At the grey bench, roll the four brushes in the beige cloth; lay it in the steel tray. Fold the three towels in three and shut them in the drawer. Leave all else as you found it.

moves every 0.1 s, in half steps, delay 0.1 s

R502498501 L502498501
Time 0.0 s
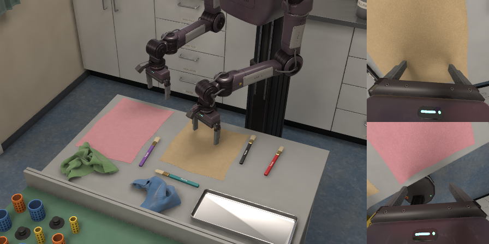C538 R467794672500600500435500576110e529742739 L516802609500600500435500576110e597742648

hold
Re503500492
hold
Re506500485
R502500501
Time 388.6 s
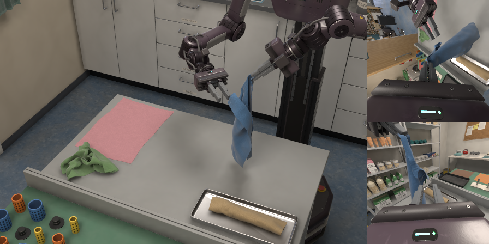C538 R528732573539514409408500460024e546729696 L548701559423564500562574474002e674672567

R497494524500490500500
hold
hold
hold
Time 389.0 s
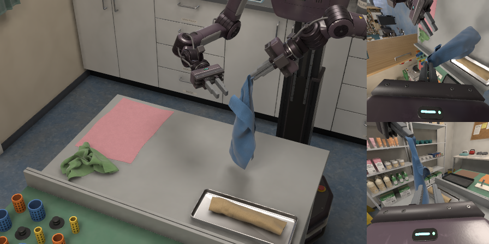C538 R527731577545514412411500455024e541727698 L548701559423564500562574474002e674672567

hold
hold
hold
hold
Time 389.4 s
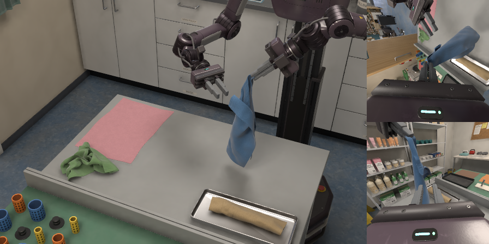C538 R528731577545514412411500455024e541727698 L548701559423564500562574474002e674672567

hold
hold
hold
hold
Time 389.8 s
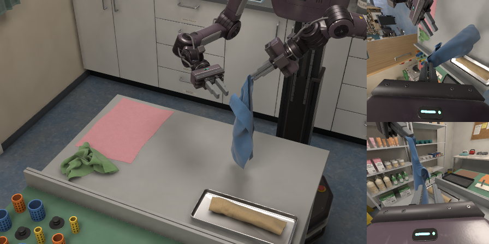C538 R528731577545514412411500455024e541727698 L548701559423564500562574474002e674672567

hold
hold
hold
hold
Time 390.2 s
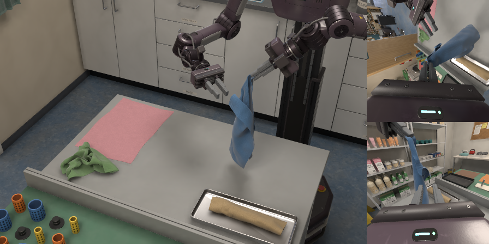C538 R528731577545514412411500455024e541727698 L548701559423564500562574474002e674672567

hold
hold
hold
hold
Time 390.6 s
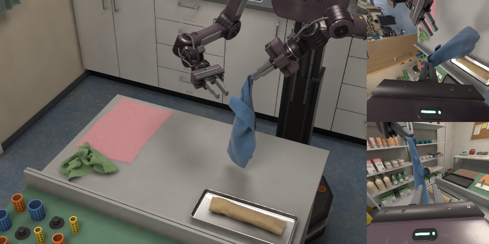C538 R528731577545514412411500455024e541727698 L548701559423564500562574474002e674672567

hold
hold
hold
hold
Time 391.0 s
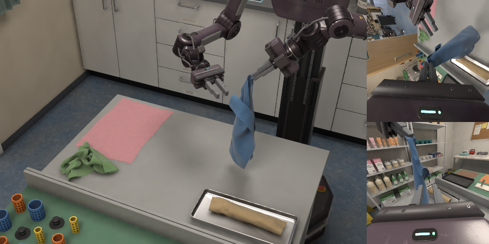C538 R528731577545514412411500455024e541727698 L548701559423564500562574474002e674672567

hold
hold
hold
hold
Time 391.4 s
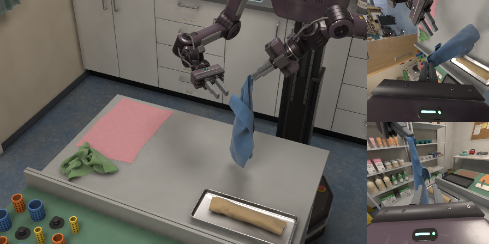C538 R528731577545514412411500455024e541727698 L548701559423564500562574474002e674672567

hold
hold
hold
hold
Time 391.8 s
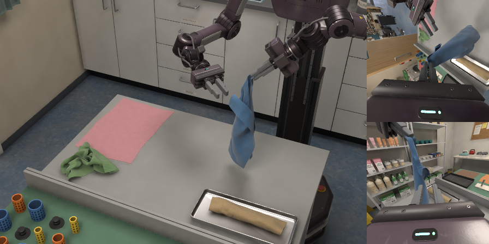C538 R528731577545514412411500455024e541727698 L548701559423564500562574474002e674672567

hold
hold
hold
hold
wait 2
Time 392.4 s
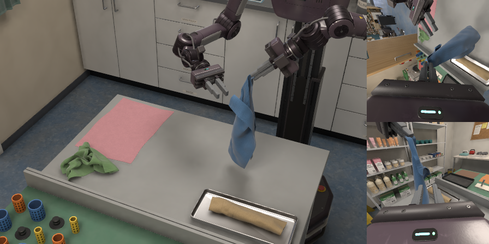C538 R528731577545514412411500455024e541727698 L548701559423564500562574474002e674672567

hold
hold
hold
hold
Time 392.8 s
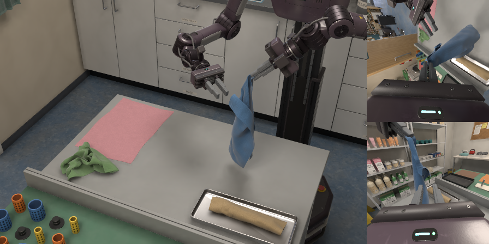C538 R528731577545514412411500455024e541727698 L548701559423564500562574474002e674672567

hold
R503498485
R503496469
R503496464
R505496468
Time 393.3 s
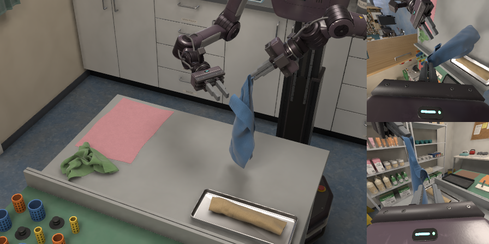C538 R528731573545514412411500455024e540727695 L548701559423564500562574474002e674672567

R508498473
R510498474
R512500477
R513500479
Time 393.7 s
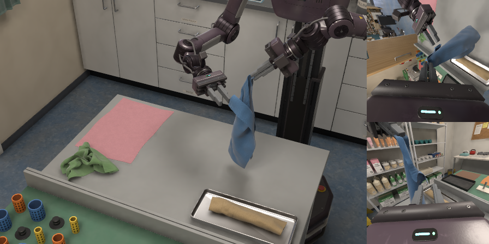C538 R529731567545514412411500455024e539727690 L548701559423564500562574474002e674672567

R516502480
R515502482
R510500490
hold
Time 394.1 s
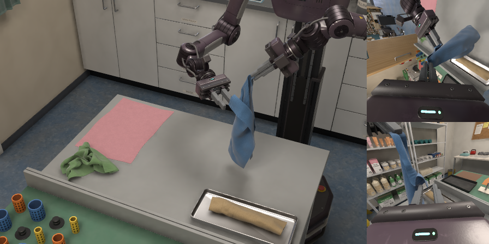C538 R532731561545514412411500455024e540728686 L548701559423564500562574474002e674672567

hold
hold
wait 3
R504500500500500500494
R506500499500500500488
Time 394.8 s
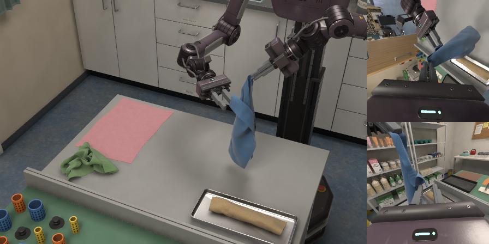C538 R532731561545514412411500455024e540728686 L548701559423564500562574474002e674672567

hold
R503498501
R503498501500500500495
hold
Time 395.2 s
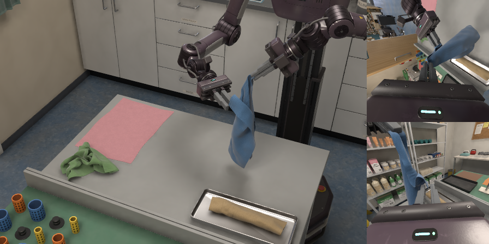C538 R533731561545514412411500455012e540728686 L548701559423564500562574474002e674672567

R501498502500500500495
hold
hold
hold
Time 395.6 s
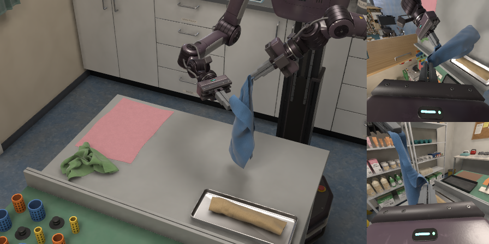C538 R533731560545514412411500455001e540728685 L548701559423564500562574474002e674672567

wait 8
R503494501501500511500 L508500498501492502500
R504488500503502521500 L514502492502482503500
R506484499505502525500 L519502489502478503500
R506486499506502524500e497498495 L519502489502480503500
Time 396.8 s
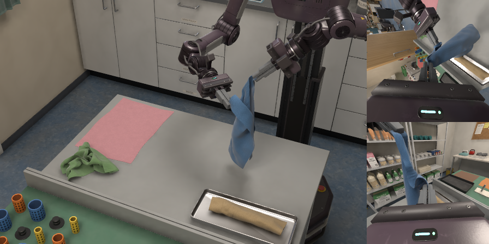C538 R533730560542520412411492456001e539728686 L550702557423563494563575480002e676673568

R504484500505504525500 L517504489502480503500
R502486499504504523500 L517506489502478503500
R502486499505502522500 L517504490502478503500
R502486499505502525500 L516502491502480503500
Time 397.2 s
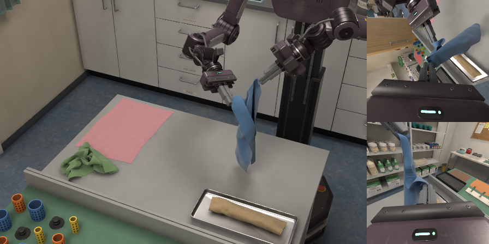C538 R533727559536530412412478457001e539727686 L554703554423561482563577492002e680675569

R504484500505502525500 L515502490502480503500
R504484500505502525500 L517502489502478503500e508500502
R502486499505504525500 L517504490502478503500
R504486500505504525500 L517504490502478503500
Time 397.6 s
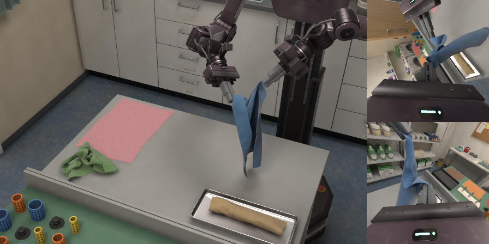C538 R534724559528540412417464457001e536726686 L557704552425560471562579503002e683676570

R504486500505502522500 L517504490502478503500
R503486498505502522500 L517502490502480503500
R502486499505504525500 L515502489502480503500
R503486501505504525500 L515502490502478503500
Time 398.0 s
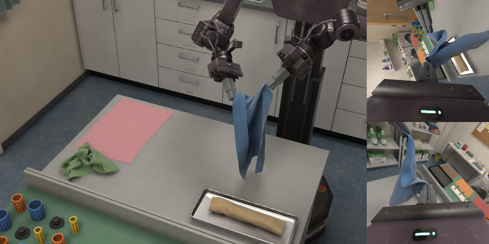C538 R534722558518547414424451457001e533725684 L560705549429558461558580514002e684677571

R504486500505502525500 L516502491502478503500
R503484501505502525500 L516502491502478503500
R503486501506502524500 L517504489502480503500
R503486498505502522500 L517504489502480503500
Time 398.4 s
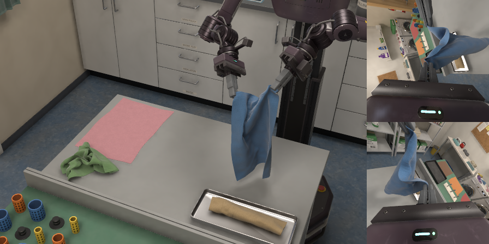C538 R535719558507553416433439457001e530724683 L563706546435557450553581524002e684679571

R503486498504502523500 L517502489502478503500
R503486501505504525500 L516502491502478503500
R503484501505504525500 L516504491502478503500
R503484501505502525500 L516504491502478503500
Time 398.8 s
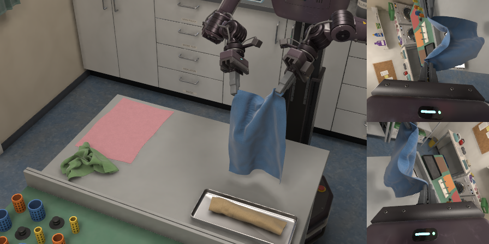C538 R535716557495557418444430455001e527722679 L567707543442557441546582534002e683680572

R502486499505502525500 L516502491502478503500
R503486498504502523500 L517502490502480503500
R503486501505504522500 L517504489502480503500
R504484500506504524500 L517504489502478503500
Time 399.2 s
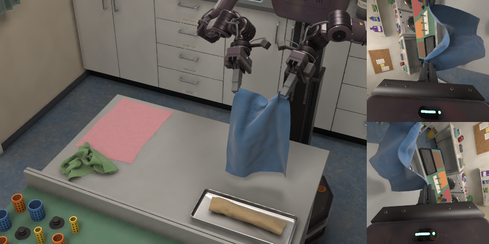C538 R536713556483558420457423453001e522719676 L570708541450556434538583541002e681683572

R503484498505502525500 L517502490502478503500
R502486499505502525500 L516502491502478503500e474512498
R503486501505502525500 L516504491502478503500e471516502
R503486501505502522500 L514502492502480503500e471522505
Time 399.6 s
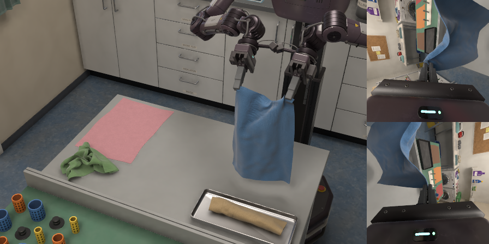C538 R536710556470557423470418451001e516713671 L573709538460556427528583548002e676686572

R501492502502502512500 L510500497501488502500
hold
hold
hold
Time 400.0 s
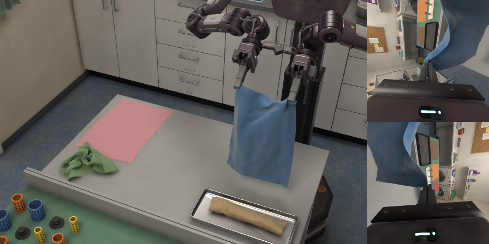C538 R536709556465555424476417450001e512709668 L575709536465556425524583550002e672689573

hold
hold
hold
hold
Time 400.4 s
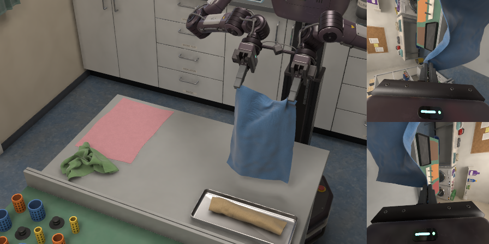C538 R536709556465555424476417450001e512709668 L575709537465556425524583550002e672689573

hold
hold
hold
hold
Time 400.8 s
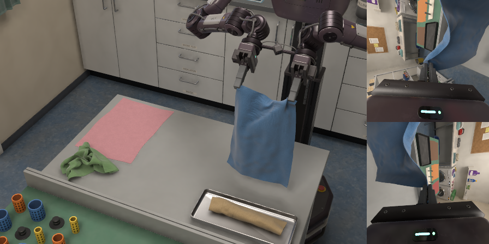C538 R536709556465555424476417450001e512709668 L575709537465556425524583550002e672689573

L502496503
hold
hold
hold
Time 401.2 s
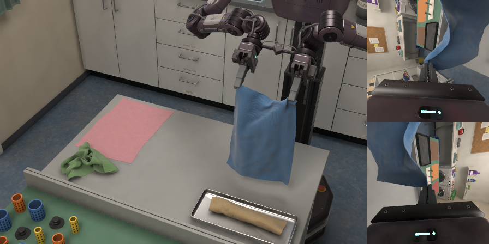C538 R536709556465555424476417450001e512709668 L575709537465556425524583550002e672689573

hold
hold
hold
hold
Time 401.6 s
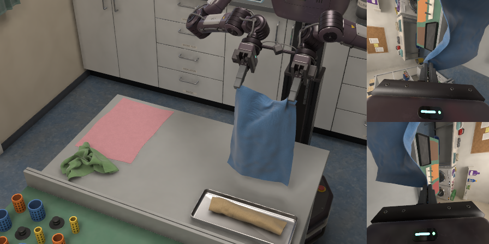C538 R536709556465555424476417450001e512709668 L575709537465556425524583550002e672689573

hold
hold
hold
hold
hold
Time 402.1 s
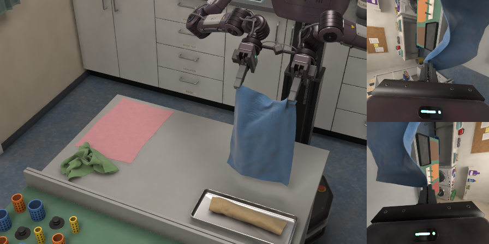C538 R536709556465555424476417450001e512709668 L575709537465556425524583550002e672689573

hold
hold
hold
R497502499 L502500499
R491506496 L505504493
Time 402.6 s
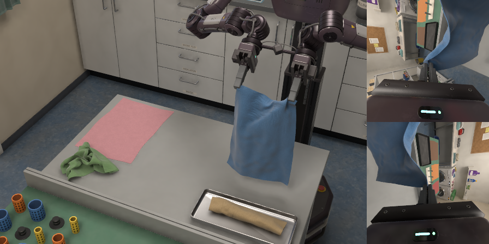C538 R536709556465555424476417450001e512709668 L575709537465556425524583550002e672689573

R488508495501500502500 L506506490503500501500
R490508494 L504508491
R490508494502500499500 L504508491
R489506497 L504506491
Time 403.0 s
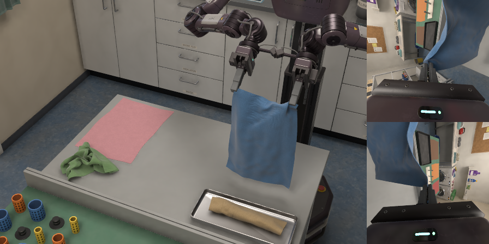C538 R533711554465556425477417449001e510708668 L576711534465557425524582552002e675687572

R491508496 L506506490
R489508497 L507508492
R488508495 L504508491
R490506494 L504508491502500499500
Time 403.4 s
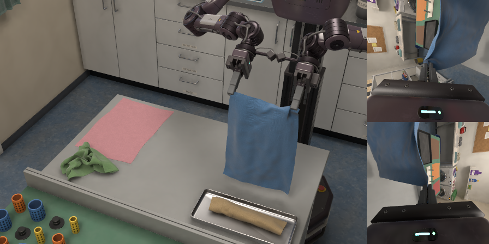C538 R531713552465556425476417449001e510707668 L577713531465557425524582551002e679685572

R490508494503500501500 L504508491
R489508497 L504506491
R491508496 L506506490
R491506496 L506506490
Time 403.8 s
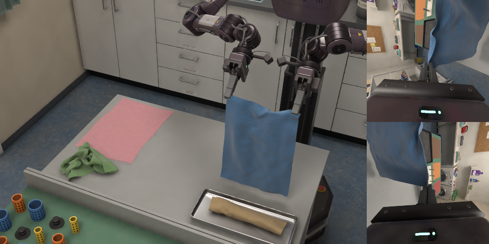C538 R528716551465557426476418448001e509706668 L577715528465557426524582552002e680683572

R493504499 L504504495
hold
hold
hold
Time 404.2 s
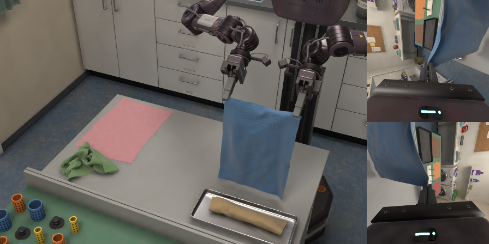C538 R527717550465557426476418448001e508705668 L578716527465557426524582552002e682682572

hold
hold
hold
hold
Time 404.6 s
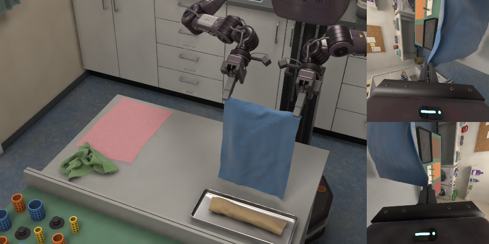C538 R527717550465557426476418448001e508705669 L578716527465557426524582552002e682682572

hold
L499500503
hold
hold
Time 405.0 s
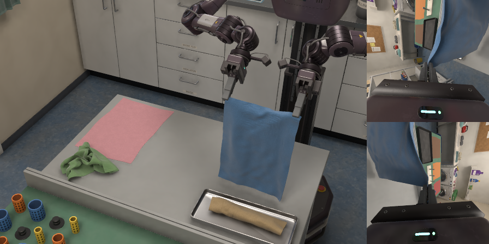C538 R527717550465557426476418448001e508705668 L577717527465557426524582552002e682683572

hold
hold
hold
hold
hold
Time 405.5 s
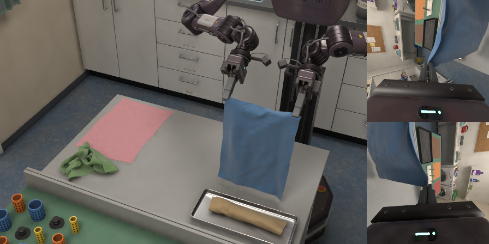C538 R527717550465557426476418448001e508705668 L577717527465557426524582552002e681683572

hold
hold
R506516519502500499500 L511516517502498499500
R511534537503500498500 L521534530503498498500
R515542544505500497500 L523540537505500497500
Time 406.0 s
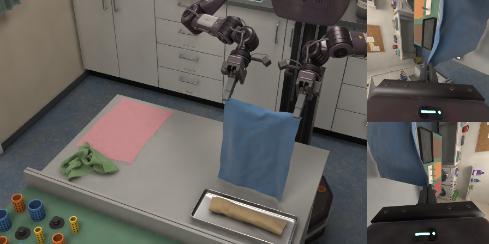C538 R528719552465558426476419447001e508705670 L579720529466558426524581553002e682683572

R516538541505500497500 L520536539505500497500
R518540540507500496500 L518540540507500496500
R517540539507500496500 L520540539509500495500
R517542539507500496500 L520540539510500497500
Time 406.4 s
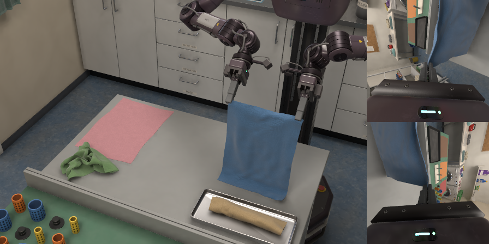C538 R531728561467562429473422443001e506706676 L583728537467563429527578557002e685686575

R518540540508498498500 L518538540508500498500e508506507
R521538541510498497500 L519540542507500496500
R521538541509500495500 L519538542507500496500
R521540541507502496500 L521540541509500495500
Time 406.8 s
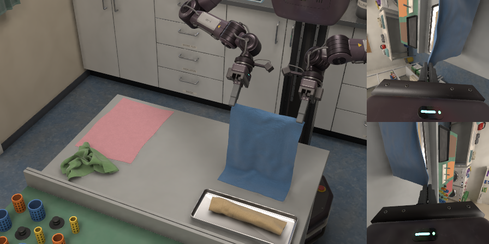C538 R535737570469568433472426439001e506706682 L587737546469568433529574561002e688688577

R518540540508500498500 L520538539510500497500
R518538540508500498500 L518538540508500498500
R519540542507500496500 L519540542507500496500
R519540542509500495500 L521540541509500495500
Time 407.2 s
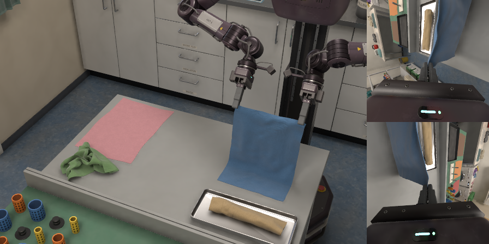C538 R539746578471572437470431435001e504704686 L591746554471572437530569566002e690691579

R520540539510500494500 L520540539511500496500
R520540539511500496500 L518540540511500496500
R520540539513500495500 L518540540512500493500
R518540540513500495500 L518540540512500493500e496518509
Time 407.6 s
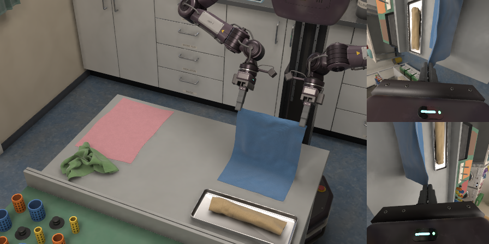C538 R543755587473578443467437430001e505705690 L595755563473578443533563571002e692694581

R519542542513500495500 L520540539513500495500
R519540542512500493500 L521540541515500494500
R520540539512500493500 L521540541514500492500
R520540539513500495500 L518540540512500493500
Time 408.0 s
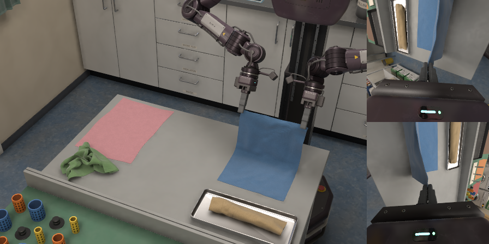C538 R547764595477584451464446424001e508708695 L599764571477585452536553577002e692697584

R520540539515500494500 L520540539512500493500
R518542540515500494500 L520540539513500495500
R521542541512500493500 L518540540513500495500
R520540539512500493500 L518540540515500494500
